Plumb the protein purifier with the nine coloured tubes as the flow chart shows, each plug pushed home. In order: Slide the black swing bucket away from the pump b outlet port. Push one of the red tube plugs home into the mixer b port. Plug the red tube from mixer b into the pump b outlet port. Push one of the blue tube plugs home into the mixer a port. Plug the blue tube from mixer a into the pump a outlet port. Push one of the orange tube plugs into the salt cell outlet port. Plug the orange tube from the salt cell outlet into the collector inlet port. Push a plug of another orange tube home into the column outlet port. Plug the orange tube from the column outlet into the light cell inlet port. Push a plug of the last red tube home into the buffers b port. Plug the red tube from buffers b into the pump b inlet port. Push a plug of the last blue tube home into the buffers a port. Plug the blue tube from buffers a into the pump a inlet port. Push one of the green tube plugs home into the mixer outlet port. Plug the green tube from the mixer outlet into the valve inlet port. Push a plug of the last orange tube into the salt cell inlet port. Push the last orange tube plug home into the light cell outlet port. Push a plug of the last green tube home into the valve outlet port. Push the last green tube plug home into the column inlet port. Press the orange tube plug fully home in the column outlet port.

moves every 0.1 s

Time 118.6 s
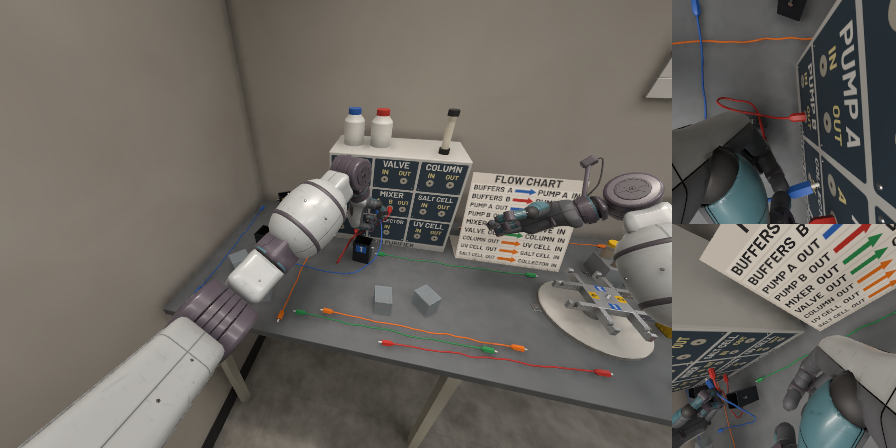C535 R601592382401516496511581558007t524539633i527577635m508555593e644607262 L537618420580551532553415504000t524452634i528436636m509444579e445599314

Lt502484491i503514490m500499497
Lt502487493i503512492
L500500501m499500500
L501499504m500501501
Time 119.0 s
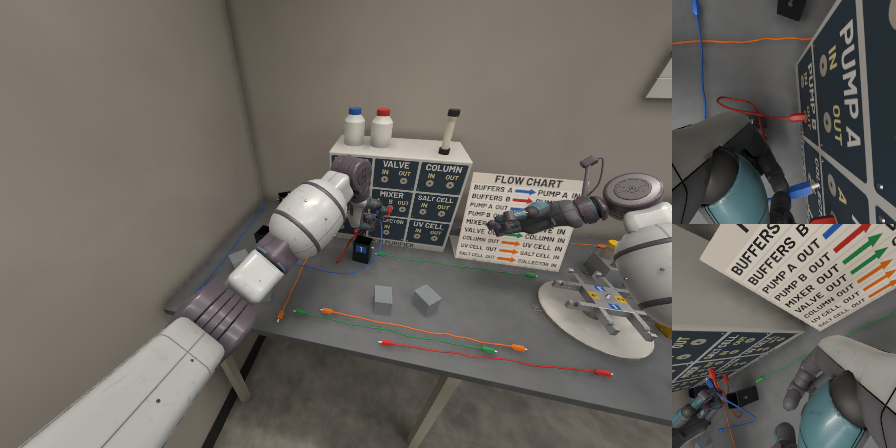C535 R601592382401516496511581558007t524539633i527577635m508555593e644607262 L537618420580551532553415503000t524452634i528436636m509443577e445599314

L503497506
L503497506
L502499505m500500501
L500500504
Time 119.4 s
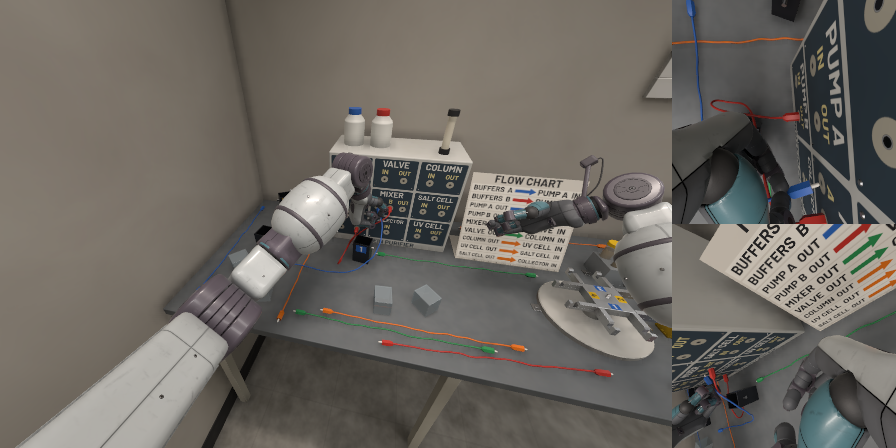C535 R601592382401516496511581558007t524539633i527577635m508555593e644607262 L538617422580551532553415503000t524452634i528436636m509444578e447597316

L500500504t502488493i503511493
Lt501490495i502509495m500500501
L500499502m500500502
L496497501i502510494
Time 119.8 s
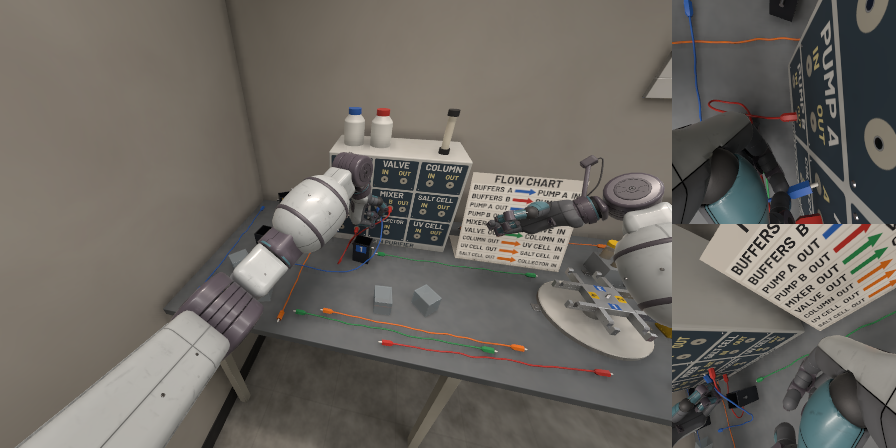C535 R601592382401516496511581558007t524539633i527577635m508555593e644607262 L538617424580551532553415503000t524453634i528436636m509444579e448596316

L493496501i501509495m500501503
L491495502t501491495m500501503
L493495503i502508495m500501503
L496496503m500500503
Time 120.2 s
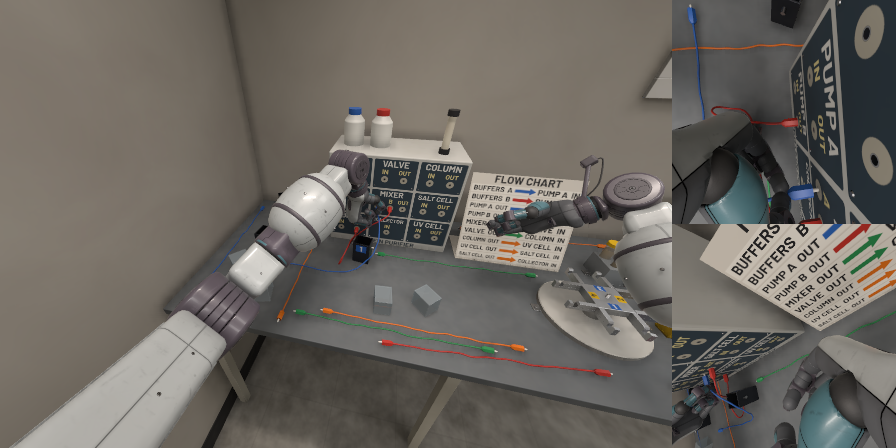C535 R601592382401516496511581558007t524539633i527577635m508555593e644607263 L535616424580551532553415503000t524453634i528436636m509445582e446596316

Lm500500503
Lt501490495i501509495
Lt501490494i501510494
Lt502489494
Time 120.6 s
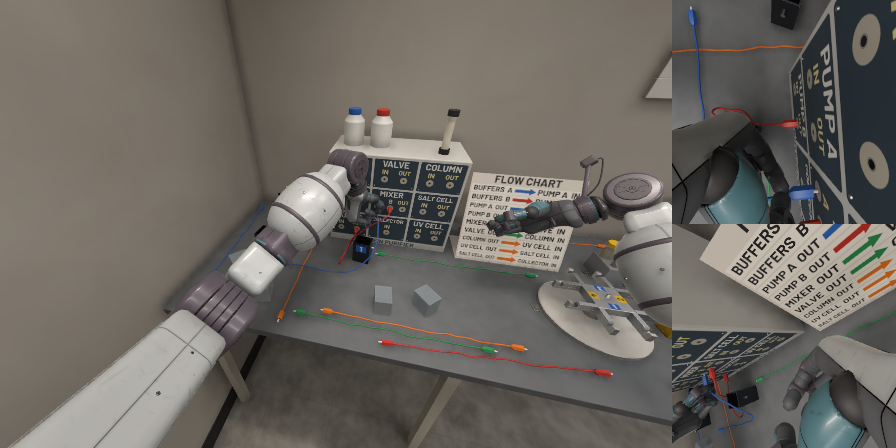C535 R601592382401516496511581558007t524539633i527577635m508555593e644607263 L535615424580551532553415504000t524452634i528435636m509445586e446596316

Lt502489494i502511494
L500499503t502488493i502511493
L501499506i502512493
L502499509t501487493m500500499
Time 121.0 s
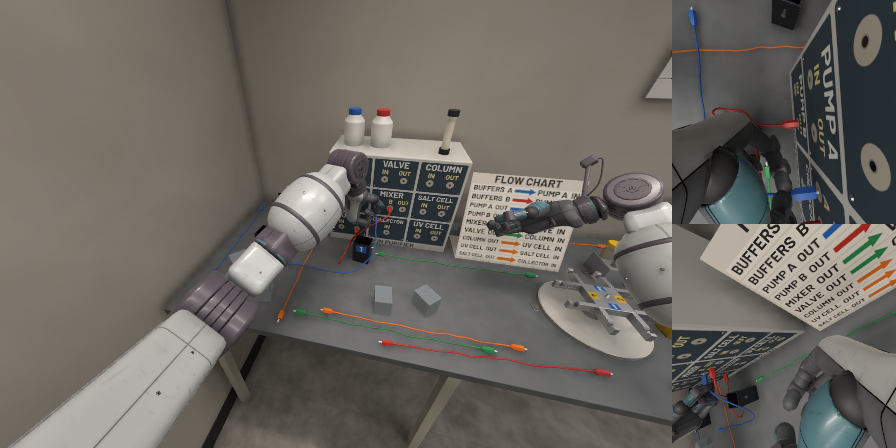C535 R601592382401516496511581558007t524539633i527577635m508555593e644607263 L535615424580551532553415504000t526452634i532436636m509445586e446596316

L503498511i498512492
L503499512t502487493i499514491
L504499513t503487493
L504499512m500500499
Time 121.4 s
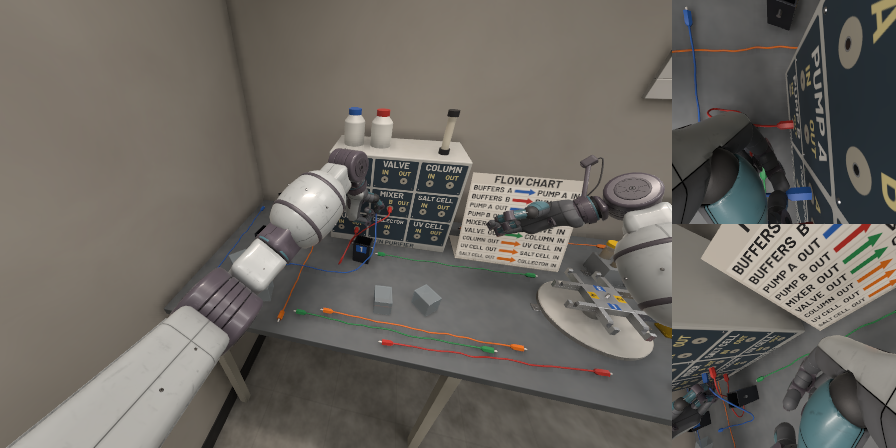C535 R601592382401516496511581558007t524539633i527577635m508555593e644607263 L535616427580551532553415504000t521450633i529434637m509445585e448594318

Lt505487493i503516489
Li502517489
L501499508
Lt507486493i504518488m500500499
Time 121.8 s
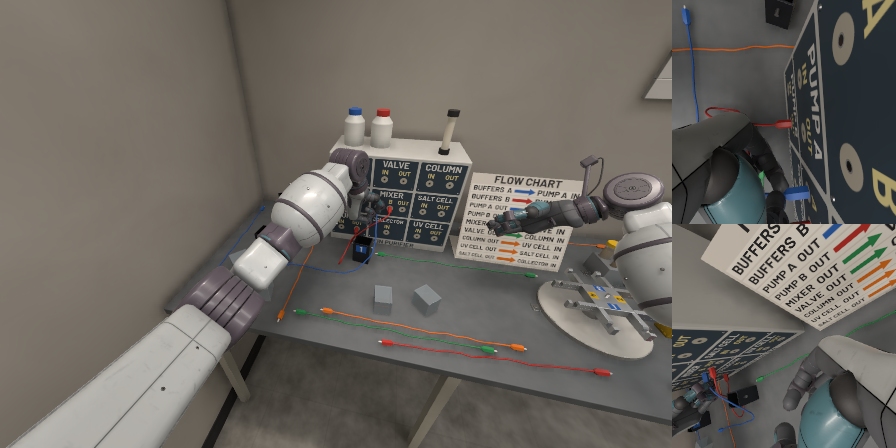C535 R601592382401516496511581558007t524539633i527577635m508555593e644607263 L536615427580551532553415504000t519450632i528434637m509445584e449594318

hold
hold
Lt507485492i504519487m500500499
hold
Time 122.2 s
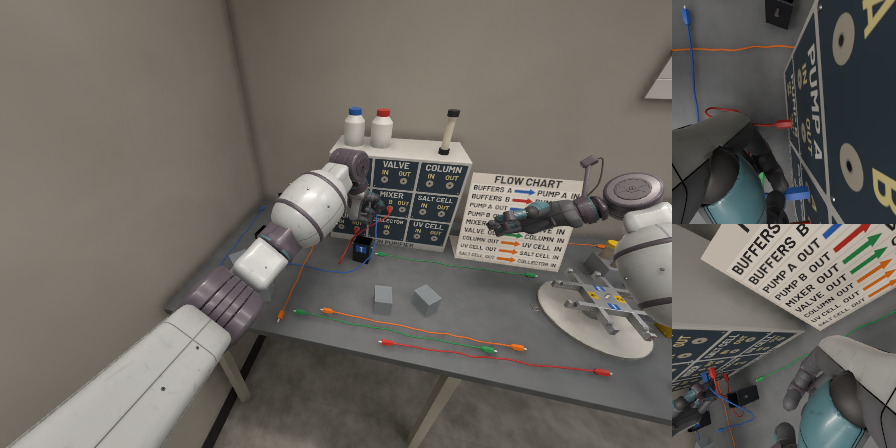C535 R601592382401516496511581558007t524539633i527577635m508555593e644607263 L536615427580551532553415504000t519450632i527434637m509445583e449594318

Lt508484491i505520486
R500495502501500498500 L500500504
R498485503502499496500 L499500500t508483491i505521486m500500499
R490481504505498493500 L499500499t507487493i504516489m500500501
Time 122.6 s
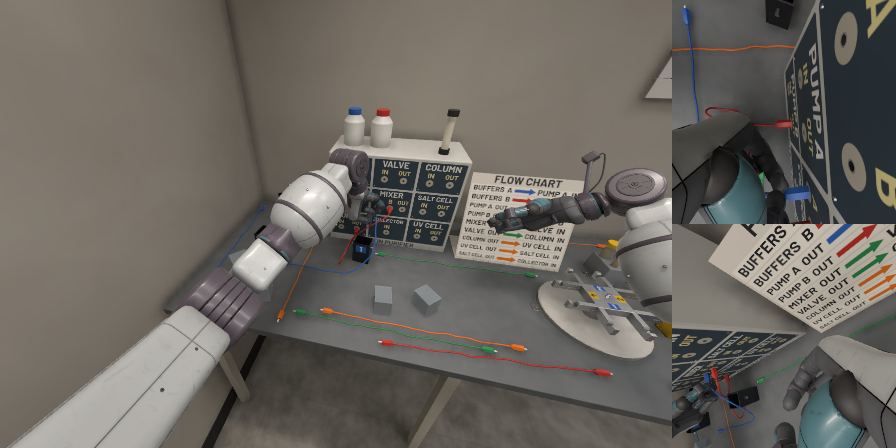C535 R601589382402519495513579559007t524539633i527577635m508555593e644605263 L535616427580551533553415504000t520449632i528435636m509445582e448595317

R479484504508496489500 L499499499t505498498i501503495m500500505
R466490505510495486500 Lt504509501i499491498m500502507
R456494507511496486500 L499499500t503512502i498487499m500503506
R449499509510496487500 Lt504512502i498487500m500501505
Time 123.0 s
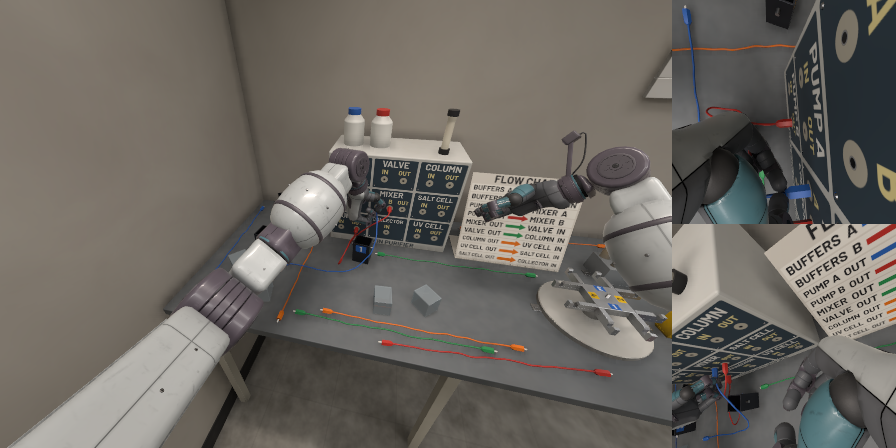C535 R588585384407537493522567570007t524539633i527577635m508555593e644603268 L535615426580551532553415503000t523456632i527428634m509447589e448595317

R446501510509496488500 Lt501506501i499493501m499498504
R446503509508497489500 L497498501t501501500i500499500
R447506508508497490500 L492494501t500499500
R448508508507497491500 L486490495
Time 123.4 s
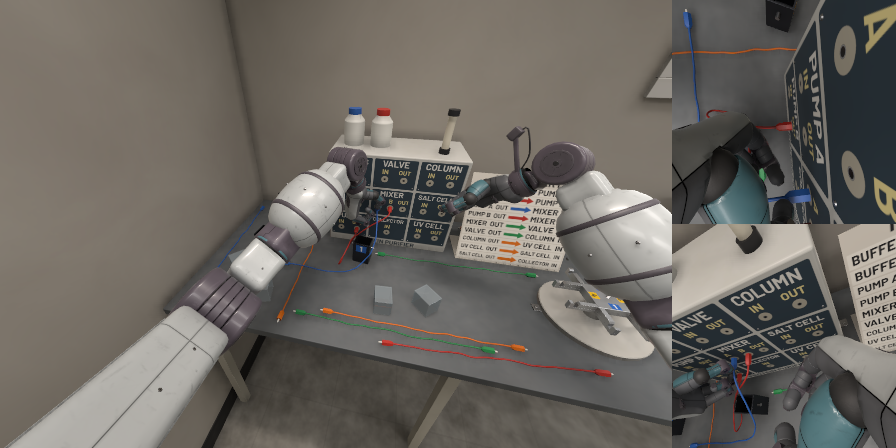C535 R566587387416553494529554579007t524539633i527577635m508555593e638604276 L534614426580551532553415503008t524462633i526422635m508446592e447594317

R447510508506497491500 L480488485e476507496
R447512508506498491500 L471487478502503500500e465512492
R447513508507498492500 L461483476503506500500e457513489
R447515508506498493500 L453483480504509500500e454510489
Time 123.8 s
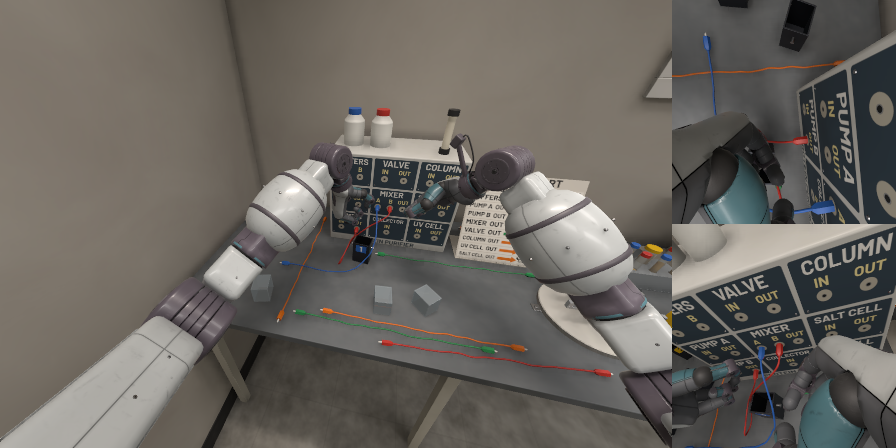C535 R544593391423564497531542585007t524539633i527577635m508555593e628607285 L522608418581550531553415499007t524461634i526422635m508445592e433599314

R449516508506498493500 L449484488505511500500e454504489
R449517508506498493500 L446486496505512500500
R450518508505498493500 L445487499505512500500
R450520508505498493500 L444489500506512500500
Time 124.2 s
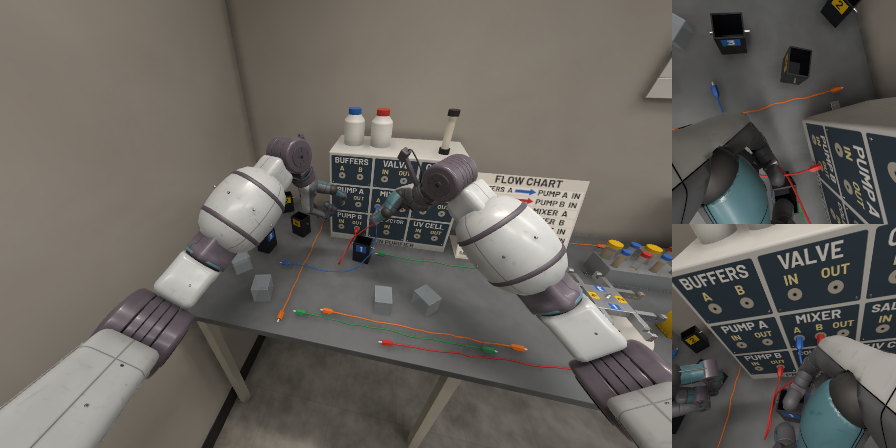C535 R522600395430572499532532589007t524539633i527577635m508555593e615610294 L500602415585549521552416485007t524461634i526422635m508445592e415599309

R450519508505498493500 L444488501506512500500
R450521507505498493500e469506516 L445487500506511500500e463491489
R451522507505498494500e469505515 L446487500506511500500
R453523507505498494500e468507513 L446487500506511501500
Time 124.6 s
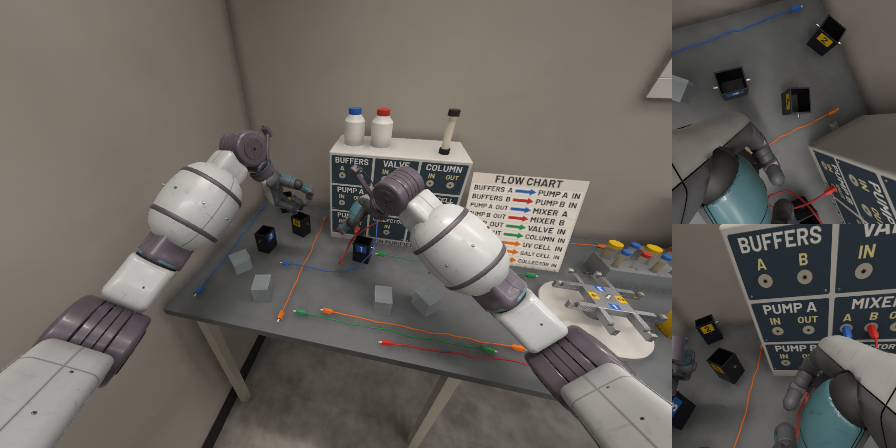C535 R501609398438578502532523592007t524539633i527577635m508555593e602613301 L476597415587547511548418469007t524461634i526422635m508445592e399597304

R453526507505498494500e466508511 L446488501506511501500
R454527507505498494500e466507510 L451488501505510500500
R455527507505499494500e466506509 L458491500504509500500
R456530506505499494500e466507507 L474494500503506500500
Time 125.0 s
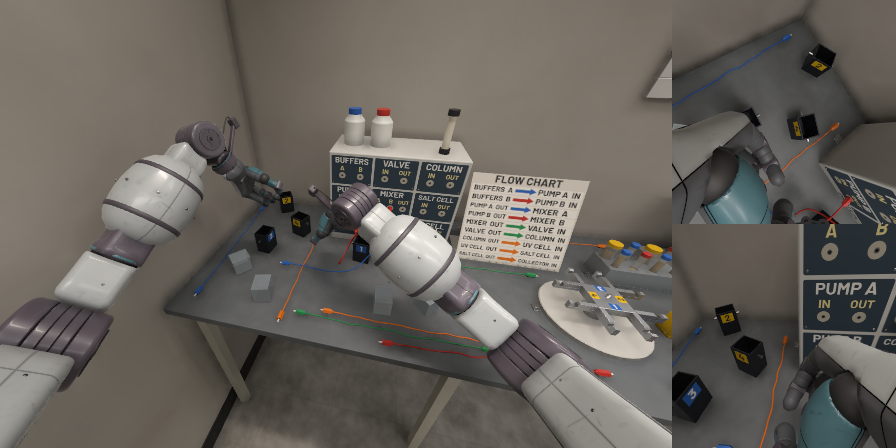C535 R484619401444583505531515594007t524539633i527577635m508555593e587616305 L458593414588548502544421457007t524461634i526422635m508445592e389592300

R457531506505499495500e466507505 L489497500
R461534505504498495500
R467536505504498495500
R478535503503499496500
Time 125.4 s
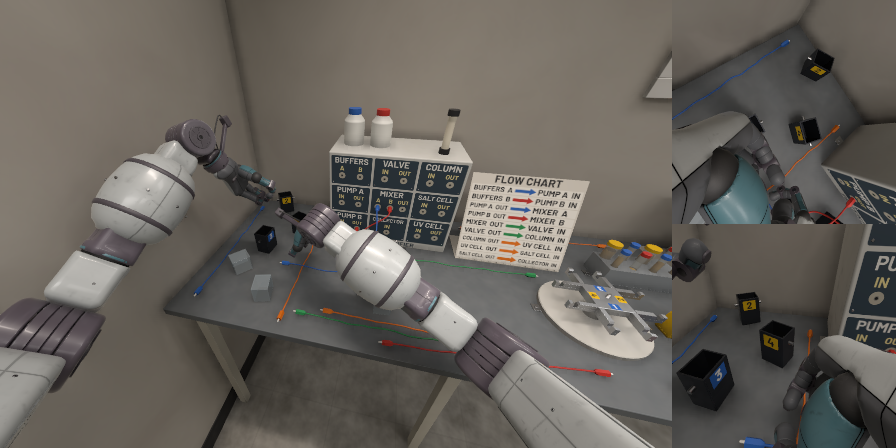C535 R465635404452587509529506596007t524539633i527577635m508555593e573619307 L453592414588548500542422454007t524461634i526422635m508445592e387592300

R490532501
R498526501e500508494
R501520500e502506495
R501512500e502504496 L501500500
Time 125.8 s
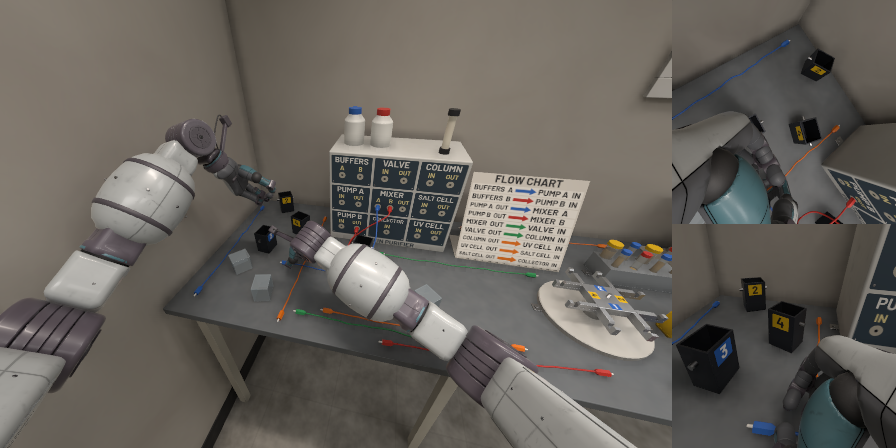C535 R462646404453588510529504596007t524539633i527577635m508555593e571622305 L453591414588548500542422454007t524461634i526422635m508445592e387592300

R501505500501500500500
hold
hold
R495506500500501500500
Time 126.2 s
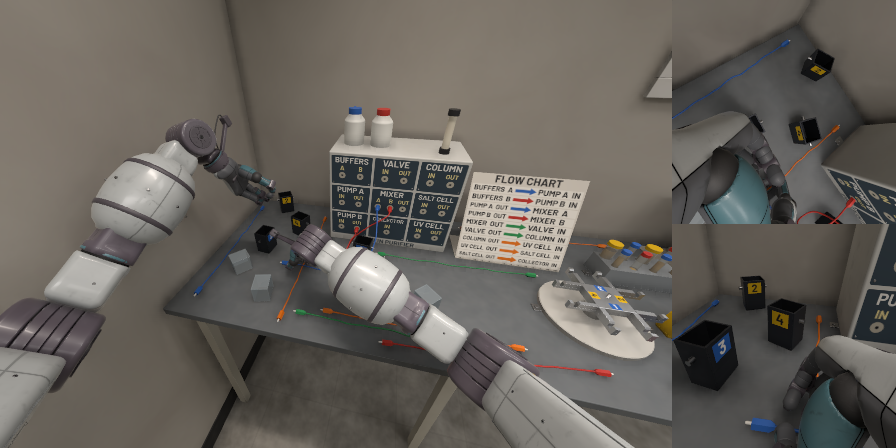C535 R462648404453588511529503596007t524539633i527577635m508555593e571622304 L453591414588548500542422454007t524461634i526422635m508445592e388592300

R490512500
R492515500
R497512500
R501510500
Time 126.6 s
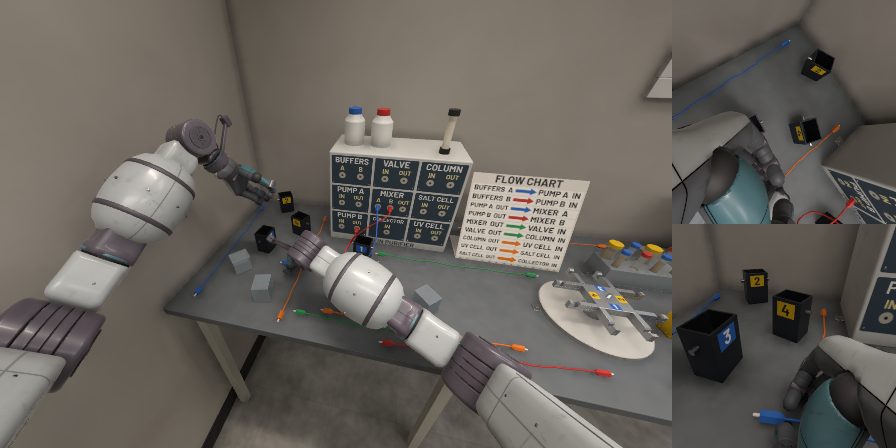C535 R460653404453588512530503595007t525539633i527577635m508555593e568624303 L453591414588548500542422454007t524461634i526422635m508445592e388592300

R501507500
hold
Rt499504500i500497500
Rt499506501i500496501
